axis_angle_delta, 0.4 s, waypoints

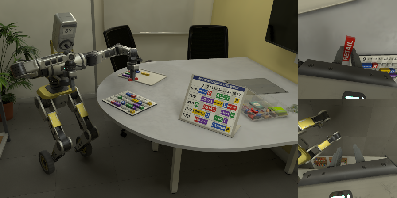R 329 -98 173, 0 0 -100, 97 -25 0, 35. L 285 445 87, 0 0 -100, 99 -17 0, 23. Base. Camera 1829 -867 896, -64 63 -44, 68 73 4

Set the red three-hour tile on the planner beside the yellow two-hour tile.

right position: 0.0 0.0 0.0
left position: 8.2 -9.1 -0.1; rotation: -0.01 -0.01 -1.00 34.2; gripper: 0.0
base: 0.0 0.0 0.0
